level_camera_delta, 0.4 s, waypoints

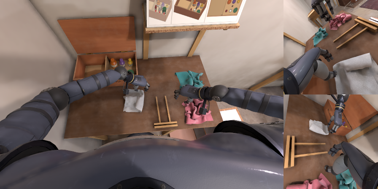R 236 648 259, -1 100 1, -82 -1 57, 40, tips 15 19 124, 23 74 125, 7 74 125, -10 40 66, -21 39 59. L -4 708 353, 1 100 0, -99 1 -12, 40, tips 15 -19 125, 24 -74 125, 7 -75 125, -10 -40 66, -22 -39 59. Base. Head -6 66. Camera 781, 0 91 41, 100 0 0

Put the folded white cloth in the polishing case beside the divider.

R472503499501491501510t500495500i500505500m500505500r500500500l500500500 L502504502500500500493t500496500i501501501m500501500r501500500l500500500 E500499
